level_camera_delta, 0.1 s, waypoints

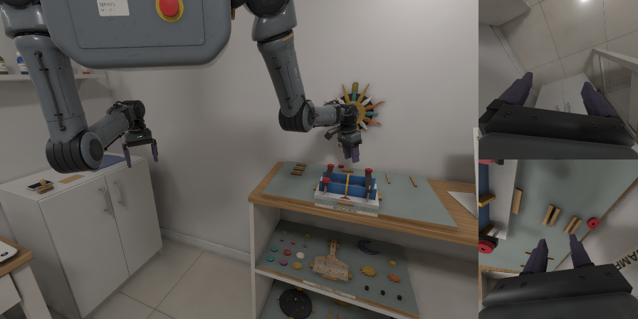R 487 354 978, 25 97 5, -21 0 98, 43. L -407 307 896, 0 100 0, -82 0 -57, 94. Base. Camera 456, -1 33 94, 100 4 0

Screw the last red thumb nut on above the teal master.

R495526559508422488500 L500500500500501500500 B500501500
